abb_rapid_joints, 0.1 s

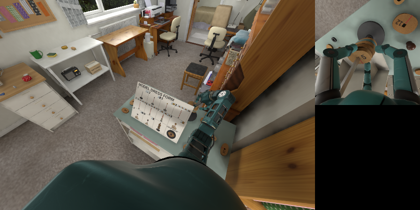R joints 8 43 72 40 -81 152, 644 39 920, 0 31 -95, -85 -51 -17, 54, tips 0 -37 152, 26 15 151, -33 19 152. Torso joints 644. Base. Head 32 52. Camera 94 39 1532, 52 32 -79, 53 -85 0
MoveAbsJ [7.8,42.6,71.9,40.1,-80.8,151.6], vmax, fine, tool0;
g_MoveTo 53.5;
Set_thumb [0.0,-37.3,152.3];
Set_index [26.1,15.1,150.9];
Set_middle [-32.7,18.9,152.1];
Set_torso [644.1];
Set_base [0.0,0.0,0.0];
Set_head [32.0,52.1];

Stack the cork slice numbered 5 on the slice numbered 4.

g_MoveTo 60.3;
Set_thumb [0.0,-41.3,152.3];
Set_index [30.1,17.1,150.9];
Set_middle [-35.7,20.9,152.1];
Set_head [31.8,52.1];
